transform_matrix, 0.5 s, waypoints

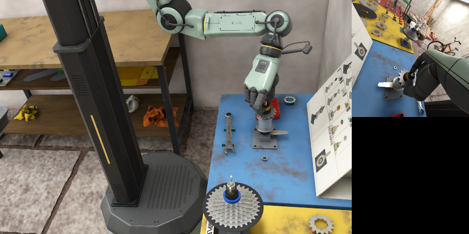R 539 -258 950, -2 -3 -100, -49 -87 4, 10, tips 22 35 128, 24 76 130, 8 53 84, -13 48 75. Base. Camera 491 -1179 1679, -20 76 -62, 98 14 -14
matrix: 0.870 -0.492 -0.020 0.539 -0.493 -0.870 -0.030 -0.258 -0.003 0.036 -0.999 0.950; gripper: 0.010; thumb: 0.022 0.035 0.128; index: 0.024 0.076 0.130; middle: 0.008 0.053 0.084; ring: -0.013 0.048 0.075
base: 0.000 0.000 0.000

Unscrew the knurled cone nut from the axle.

matrix: 0.973 0.229 0.009 0.540 0.229 -0.973 -0.035 -0.261 0.001 0.037 -0.999 0.950; gripper: 0.000; thumb: 0.023 0.045 0.124; index: 0.026 0.065 0.126; middle: 0.008 0.053 0.077; ring: -0.013 0.050 0.069
